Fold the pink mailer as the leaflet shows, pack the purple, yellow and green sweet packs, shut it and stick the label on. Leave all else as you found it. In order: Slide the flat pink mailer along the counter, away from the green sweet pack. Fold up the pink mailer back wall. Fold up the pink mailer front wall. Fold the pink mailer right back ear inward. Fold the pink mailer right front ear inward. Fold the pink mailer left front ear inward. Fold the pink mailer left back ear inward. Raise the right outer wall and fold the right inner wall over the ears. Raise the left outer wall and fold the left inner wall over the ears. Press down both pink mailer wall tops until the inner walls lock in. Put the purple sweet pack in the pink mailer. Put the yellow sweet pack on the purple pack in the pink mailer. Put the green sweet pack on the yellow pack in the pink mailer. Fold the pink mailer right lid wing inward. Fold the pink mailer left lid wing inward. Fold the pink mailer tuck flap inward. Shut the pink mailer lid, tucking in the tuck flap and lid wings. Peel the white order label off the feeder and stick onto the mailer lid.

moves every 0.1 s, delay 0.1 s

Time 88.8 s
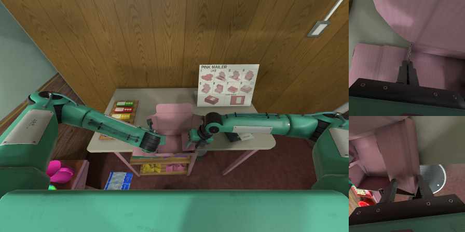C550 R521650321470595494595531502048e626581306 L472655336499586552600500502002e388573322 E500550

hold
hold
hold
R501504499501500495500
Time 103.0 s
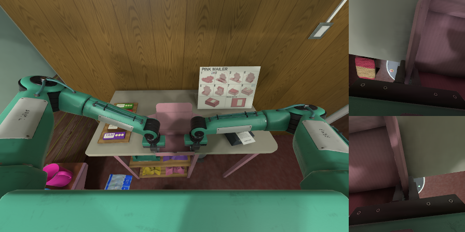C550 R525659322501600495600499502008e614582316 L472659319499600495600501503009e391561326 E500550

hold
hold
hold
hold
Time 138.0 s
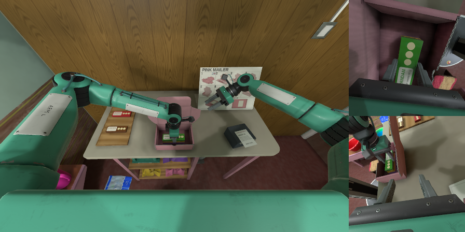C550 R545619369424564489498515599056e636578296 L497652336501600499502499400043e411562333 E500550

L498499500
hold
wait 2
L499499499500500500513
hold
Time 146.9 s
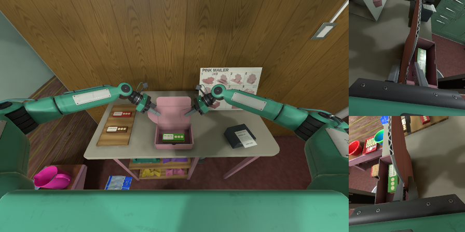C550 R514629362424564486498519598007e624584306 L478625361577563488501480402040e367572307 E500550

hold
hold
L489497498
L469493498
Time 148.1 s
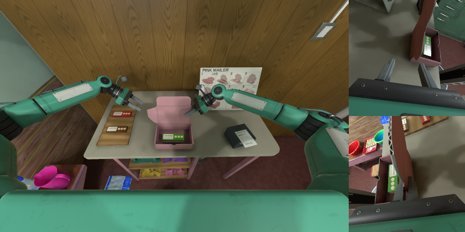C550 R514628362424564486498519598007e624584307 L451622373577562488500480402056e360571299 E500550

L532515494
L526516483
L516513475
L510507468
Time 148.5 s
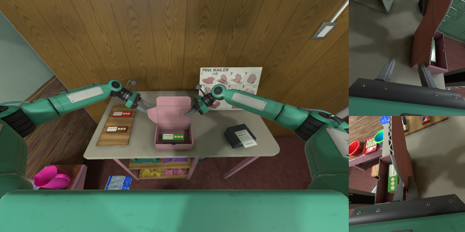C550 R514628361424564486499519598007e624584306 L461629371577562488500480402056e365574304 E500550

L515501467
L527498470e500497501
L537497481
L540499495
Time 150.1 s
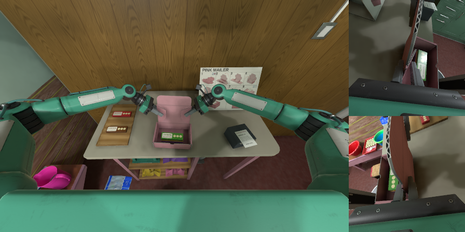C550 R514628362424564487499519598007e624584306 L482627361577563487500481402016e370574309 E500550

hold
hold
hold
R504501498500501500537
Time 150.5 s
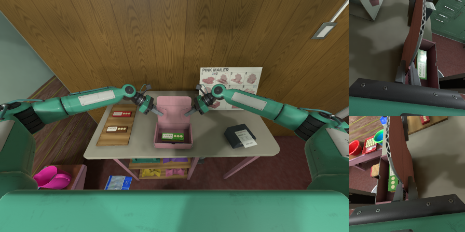C550 R514628362424564486498519598007e624584306 L482627361577562486498480402007e370574309 E500550

R508503499
R512505501
R513505500500501500500
R519501497
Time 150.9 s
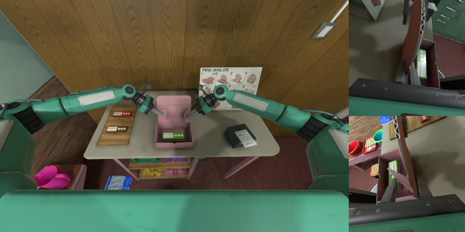C550 R518630362424564487499519598044e626584305 L482627361577563488500481402007e370574309 E500550

R525496496e513494489
R526487507500499495500
R522479519501498491500
R511477523502498489500 L500499498501500500500
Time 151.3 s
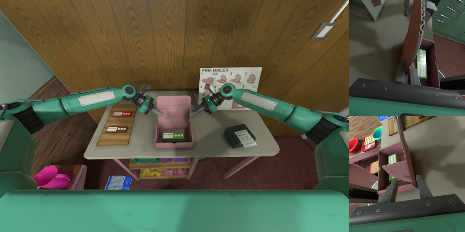C550 R527627364427567487500519598044e630582302 L481628362577563488500481402007e369574309 E500550

R503481519503498489500 L499499498503500500500
R500482516503498490500 L499499497504500500500
R499481515504498490500 L500498496504500500500
R494478513505498486500 L500498496505500500500
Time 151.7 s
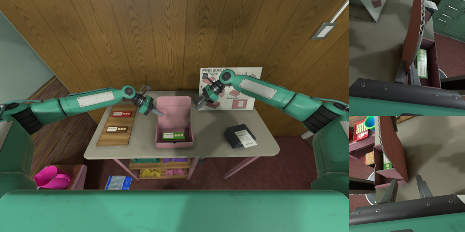C550 R530620372437577488500515599044e626574308 L482628361577563490499485401007e369574308 E500550

R486476510506497482500e474468526 L500498495506500500500
R476478503505497481500 L500499495507500500500e496494498
R468484495505497481500 L499499495507500500500e496493498
R464487490505497481500 L500498495507500501500e497496498
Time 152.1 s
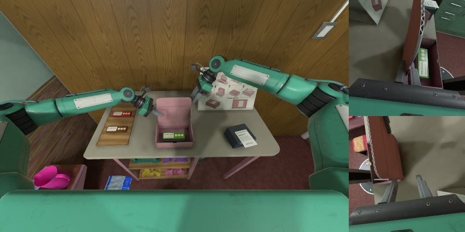C550 R521610375461592492498508600044e613559320 L482627359577563496499494400007e366572306 E500550

R463488488505498480500 L500499495507500501500
R463488486504499480500 L501499494507500501500
R465489483503499481500 L500500495507500500500
R470493474499500484500 L500500495507500500500
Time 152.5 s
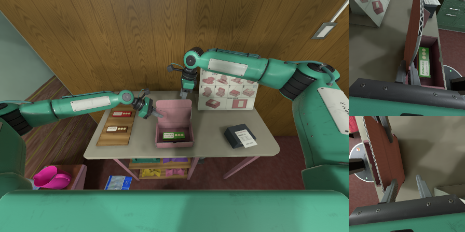C550 R507606371485599497498503600044e599551327 L482627357577564501499503400006e365571305 E500550

R477499465496502487500e464488510 L500500495507500500500
R488510462492502493500e482500505 L502499495507500500500
R495519462488500498500 L503498496506499500500
R500526470483500501500
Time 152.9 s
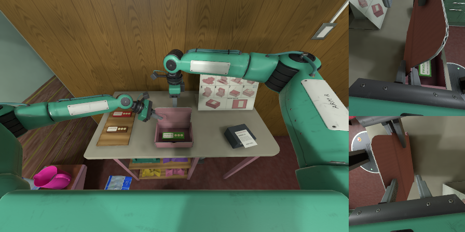C550 R499607358501599490500510599043e586545332 L481628355577564507498513401007e363571303 E500550

R500527480481500501500 L503496502501497499500
R499526490480501501500
R498524495481501501500 L502496502499497498500
R499517497488500501500
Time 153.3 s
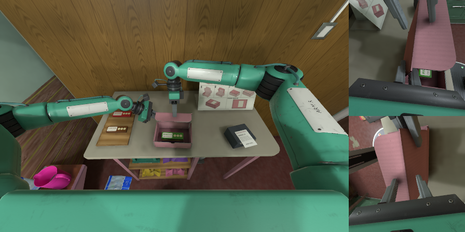C550 R499616352501593464500536593044e583555333 L481629355576564509498516401008e363570303 E500550

hold
hold
hold
L498498501502500499537
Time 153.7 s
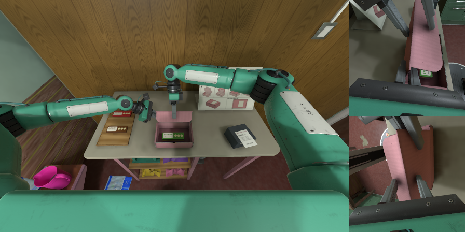C550 R499619352501591458499542591044e580559333 L482628355576564509499515401007e363570303 E500550

L494500502503501499500
L491502503504501499500
L491504501504501500500
L493504502504501500500
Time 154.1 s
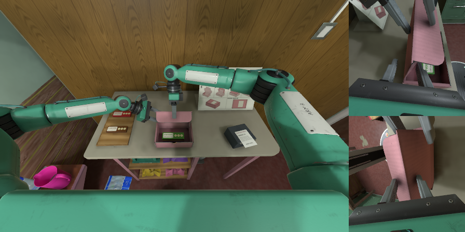C550 R498619352501591458499542591044e580559333 L479629357577563511497520402044e361572301 E500550

L492503501504502500500
L488503498
L482501494
L478499495e488498485
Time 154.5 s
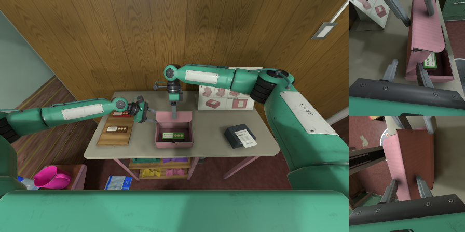C550 R498619352501591458499542591045e580559333 L473631356577562512496524403044e358573296 E500550

R501502498501501501500 L476496499e489497486
R501505496506502501500 L484499504497501501500e498500497
R500507493511502501500 L494503507494503502500e507502509
R499508492514503500500 L500505510492504503500e513504516
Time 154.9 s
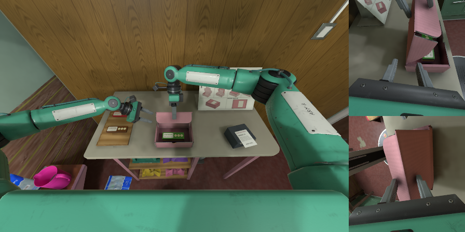C550 R498620351501593463501537593044e581559333 L466631357577563509495521402044e355573293 E500550

R499509492515503500500 L500506512491505503500e515505518
R499510490516502500500 L499508515488506503500e520505523
R500510488517501500500 L498509518486508504500
R501511487518500500500e508490498 L499510520485508505500
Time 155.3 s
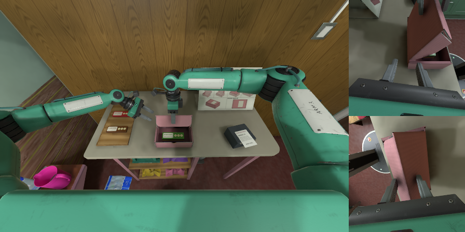C550 R497623347501599483504516599044e585556332 L466633363575566493486506401044e361574300 E500550

R502512487518500501500 L499511520484508505500
R502513487517500500500 L501511520484509505500
R502513488517500500500 L506511519485508504500
R501514490517500500500 L522515513489506503500
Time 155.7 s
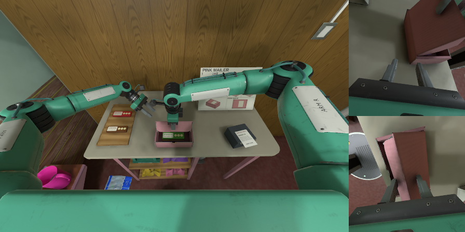C550 R497628342501599512503488599044e586552332 L466639373567566466473480406044e380577316 E500550

R501514490517500500500 L538519506493504502500e547513524
R502514490516500500500 L548520499497502502500e543512520
R502513492515500500500 L551519496e538512515
R501509495510500500500 L550519494e535514511
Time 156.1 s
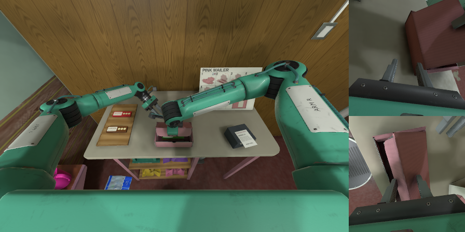C550 R497633338501595532503468595045e584552332 L481646374564565459469473409044e393581322 E500550

L546517493e532513508
L530511488e517509504
R501500499 L514504485e502504500
L502499490
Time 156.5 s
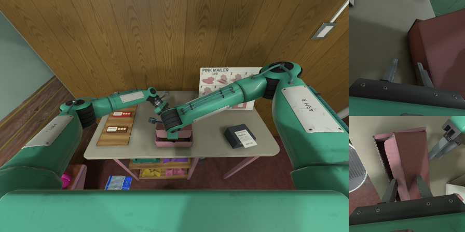C550 R497634338501592538503462592045e581553333 L496652370564565459470473409044e403586325 E500550

hold
hold
hold
R503505499506499499500 L500499498
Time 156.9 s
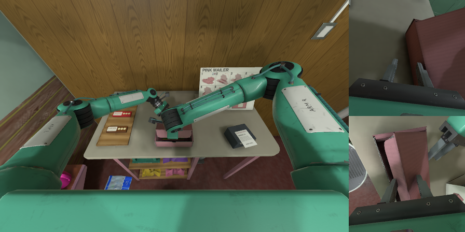C550 R497634338502592538503462592045e582553333 L496652369564565460470473409044e402586325 E500550

R504510499512498499500
R503513497514499500500
R502512497513500500500
R502511498511500500500
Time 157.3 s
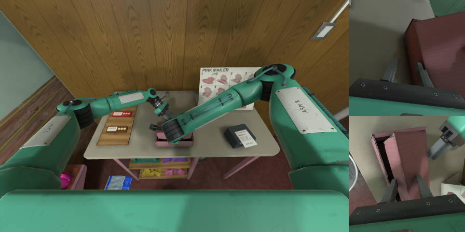C550 R498639337501585553502447585044e578557334 L496652369564565460470473408043e402586325 E500550

R502509498508500499500
R501506495499501500500
R501504492489501500500e507498499
R501503492482500500500
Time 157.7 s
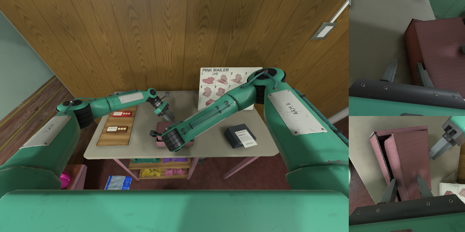C550 R498641335502583555502445583045e576559334 L496652369564565460470473408043e402586325 E500550

R501503494481500500500
R500504495481500500500
R500505496483500501500
R500503497490500501500
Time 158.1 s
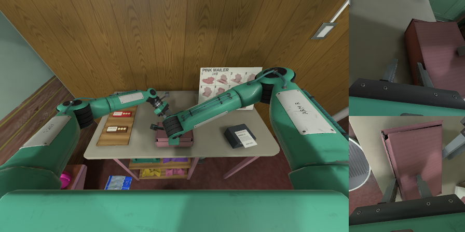C550 R498643333502595532501468595044e581558333 L496652369564565460470473409044e402586325 E500550

hold
hold
R500502498492500500500
R500505496485500501500
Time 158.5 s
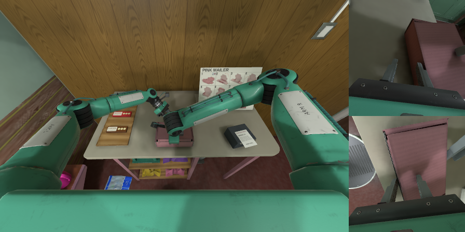C550 R498643333501597526502474597044e583559332 L496652369564565460470473409044e402586325 E500550

R500506497482500501500
R500506498483500501500
R500504499487500500500
R500504499493500500500
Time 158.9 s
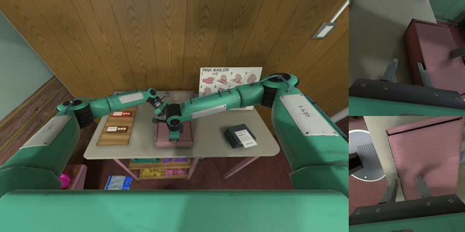C550 R498646332500600499502501600044e586563331 L496652369564565460470473409044e402586325 E500550

R500503499497500500500
hold
hold
R500481499501500500486 L498498508500499500500
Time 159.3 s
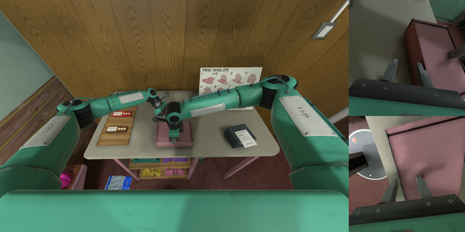C550 R498647332500600497502503600044e586564331 L496652369564565460470473409044e402586325 E500550

R502462498502500500500e504476500 L493494517
R512454498504499500500 L484481515500499500500
R525461497506498500500 L475466506
R541475496507497500500 L468457498502498502500e468473495
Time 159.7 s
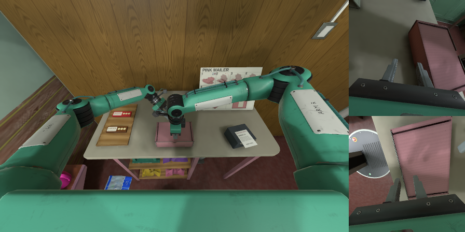C550 R501633332500600501501499600030e589556330 L492647374565565460471473408044e402584325 E500550

R552490494507497501500 L469457492503498504500e465469492
R558498494507496501500 L476467486506496508500
R559500495507496501500 L485478481509495512500
R559500495507496500500e555496462 L490486480511494514500
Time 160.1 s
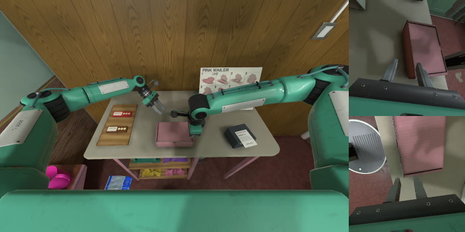C550 R522629330498599511496489599030e610550322 L480632370561573468477477405044e387572321 E500550

R559500495507496500500 L492488480511494515500
R557499495507496501500 L492489480510494515500
R558500495507496501500 L492489480510494515500
R558500494508496501500 L492488480511493515500e495464496
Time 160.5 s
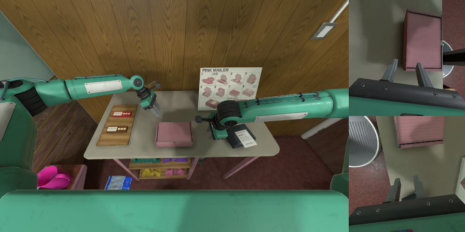C550 R546629328496598521490479597030e633550303 L476628362545588485490489401044e378559318 E500550

R558499494508496500500e543504431 L493489481510494514500
R558499495507496500500 L495492487506496509500
R557499495507496501500 L497497494502499503500
R557500495508496501500
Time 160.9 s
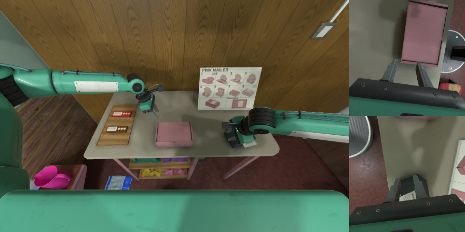C550 R570629327493595531485468594030e652552274 L473624357531595499498500400044e376546317 E500550

R556499495508496500500 L499500500
R557498495508496500500
R553498495507496501500
R534499497
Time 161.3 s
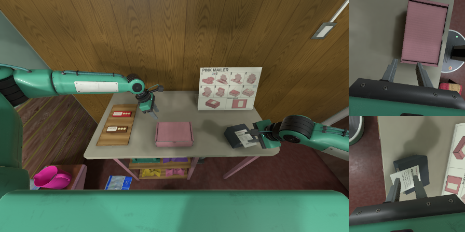C550 R594628325490591541480458589030e660557239 L473625357531595499498499400044e376546317 E500550

R512499498
R499499500500500499500
hold
hold
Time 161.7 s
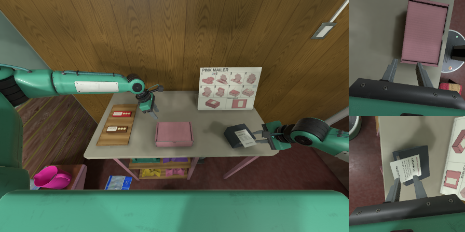C550 R600628324489590543479456587030e660559228 L473625357531595499498499400044e376546317 E500550

hold
hold
hold
R498499499 L498499499
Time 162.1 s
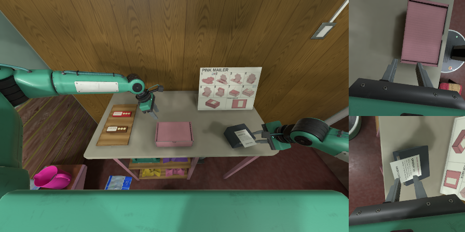C550 R600628324490590543479456587030e659559228 L473625357531595499498499400044e376546317 E500550

hold
L499499498
R499498499
hold
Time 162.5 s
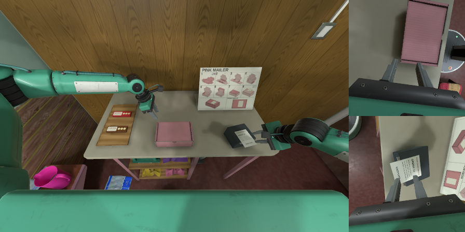C550 R600628324490590542479456587030e660559228 L473625357531595499498499400044e376546317 E500550

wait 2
Re501496503
R499499499
Re500492505 Le501500500
hold
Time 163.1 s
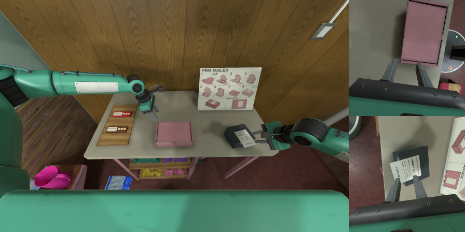C550 R600629324490590543479456587030e660558228 L473625357531595499498499400044e376547317 E500550

Re500493504 Le501501500
hold
hold
R499499499
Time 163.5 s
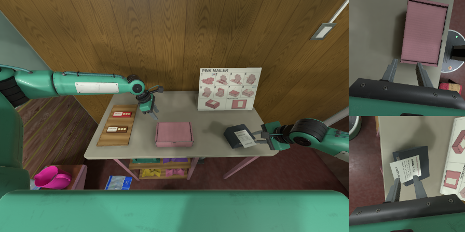C550 R600629324490590542479456587030e660556229 L473626357531595499498499400044e376547317 E500550

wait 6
R499499499e500476510
Re500473511
hold
Re499467514
hold
R498500498500500501500e498463517
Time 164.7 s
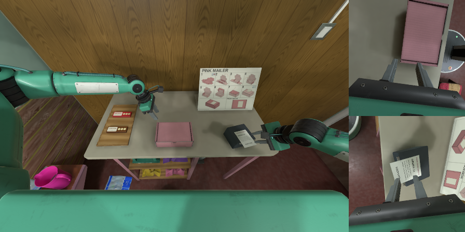C550 R600629324490590543479456587030e660553229 L473626357531595499498499400044e376547317 E500550

Re498466517
Re497469519
Re497468520
Re497469520
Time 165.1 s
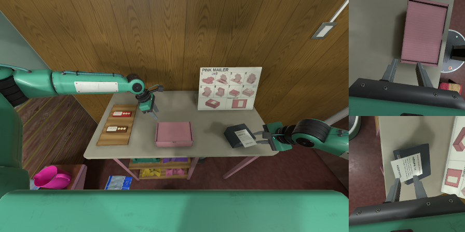C550 R601629324490590543480456588030e659547231 L473625357531595499498499400044e376546317 E500550

Re497474518
Re497477516
Re496480514
R500499499e496481511
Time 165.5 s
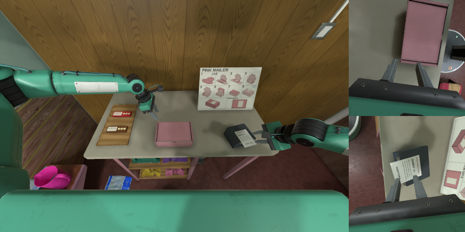C550 R600628324489590543478456587030e658535237 L473625357531595499498499400044e376547317 E500550

Re494479514
Re493477515
R500499499e492476516
Re490475518
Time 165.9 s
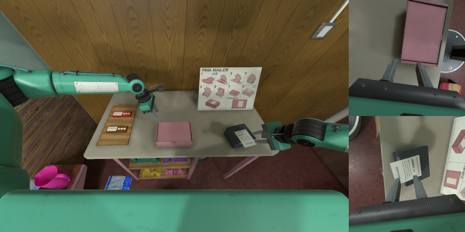C550 R600629324489590543478456587030e656527242 L473625357531595499498499400044e376546317 E500550

R500498499e488474519
R501500497502501500500e491481513
R503504493509501501500e505509487
R504509488515500503500e515532464
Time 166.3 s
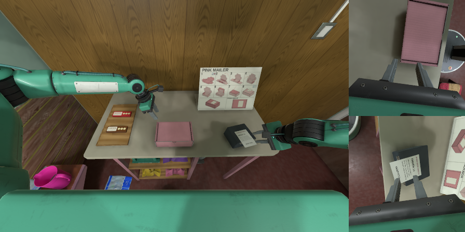C550 R600629324489589543479455587030e652517248 L473625357531595499498499400044e376546316 E500550

R503511487517500504500e515537461
R502511487517500504500e510533467
R502510489516500504500e506528473
R501510490516499503500e505525476
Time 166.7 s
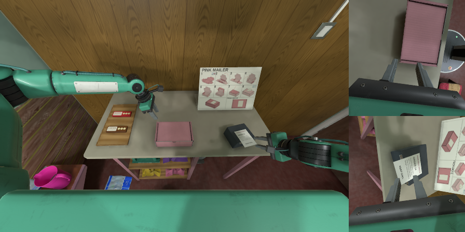C550 R602633319484575564482434573030e657532231 L473624357531595499498499400044e376546317 E500550

R502509491516500503500
R501509493517500504500
R501509495518500504500
R499509497518500504500
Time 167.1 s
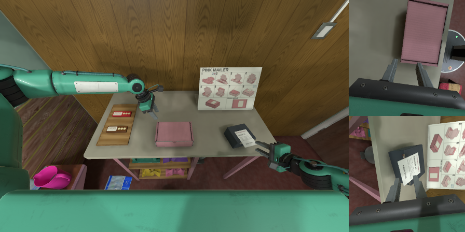C550 R603637317481559578486420558030e658539224 L473625357531595499498499400044e376546317 E500550

R499508498518500504500
R498507499518500504500
R498507500519499505500
R498507501519499505500
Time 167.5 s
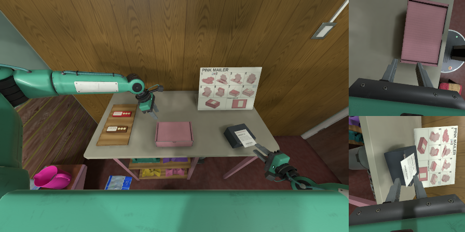C550 R603641316478536591491407535030e659549228 L473625357531595499498499400044e376546317 E500550

R497506508517500504500
R493505520514500503500
R492503523509500502500
R495500513
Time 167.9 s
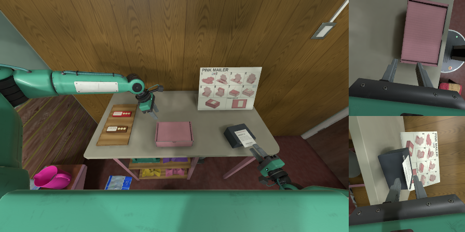C550 R601644322475510596498401510030e659564240 L473625357531595499498499400044e376546317 E500550

R498499503501501500500
hold
hold
R500499499500500500470
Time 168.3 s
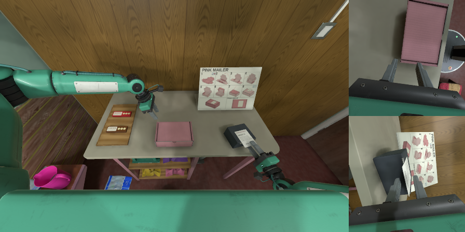C550 R600644324476508597498400508030e659565241 L473625357531595499498499400044e376546317 E500550

hold
hold
hold
hold
